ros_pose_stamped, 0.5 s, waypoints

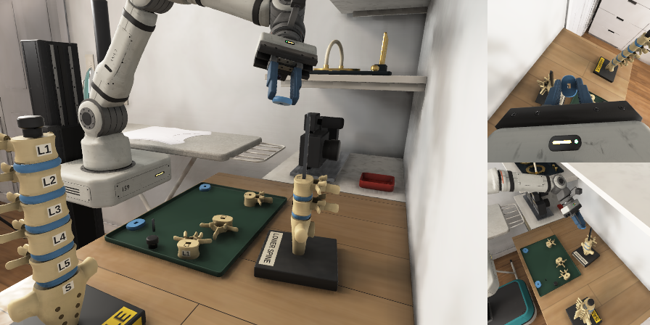R 698 -161 1128, 23 -70 -68, -84 -50 22, 29. Camera 875 -694 1163, -41 87 -28, 90 43 1
pose: {position: {x: 0.6977, y: -0.1607, z: 1.1278}, orientation: {x: 0.816, y: -0.416, z: 0.286, w: 0.281}}
gripper: {position: 0.0295}

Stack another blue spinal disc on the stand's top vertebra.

pose: {position: {x: 0.7465, y: -0.1789, z: 1.1269}, orientation: {x: 0.733, y: -0.603, z: 0.241, w: 0.202}}
gripper: {position: 0.0270}
